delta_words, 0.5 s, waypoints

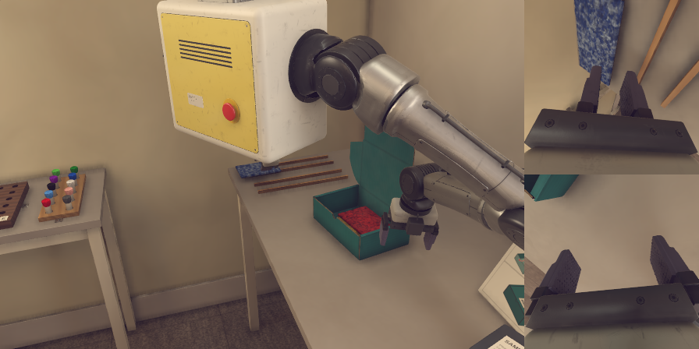R 302 644 933, -9 98 19, 99 11 -10, 94. L -28 684 1490, -17 76 63, 16 65 -74, 28. Base. Camera 1565, -3 44 90, 100 6 0

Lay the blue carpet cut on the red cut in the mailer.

R right 0 L left 19 down 59 away 56 tipaway 5 ccw 2 B500500500
